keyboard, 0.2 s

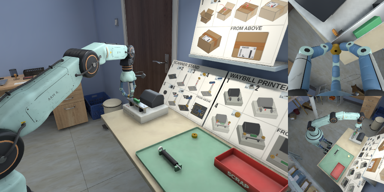R -104 379 964, 0 100 -1, -56 0 -83, 20, tips 0 -18 146, 15 9 146, -15 9 147. Base. Camera 488, -2 37 93, 100 5 0

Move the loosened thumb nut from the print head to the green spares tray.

> r3 x15
